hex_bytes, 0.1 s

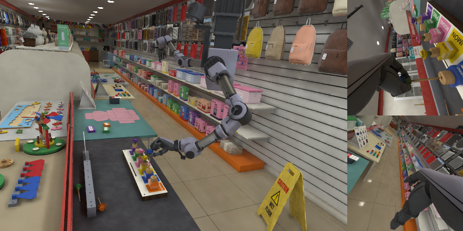R -121 136 2359, 9 98 19, -2 -19 98, 96, tips 15 -12 123, 26 105 124, 5 106 125, -16 106 122, -40 102 103. L -82 560 1131, -79 40 -46, 59 27 -76, 3, tips 15 -33 125, 21 -57 126, 5 -45 66, -12 -41 59, -28 -39 54. Base. Camera 745, 2 28 96, 100 -8 0

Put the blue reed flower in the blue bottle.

80080080080080080000080080080080080080080080080080080080080080080081780080D800800800FFF800800800800800800800800800800800800800800800800800800
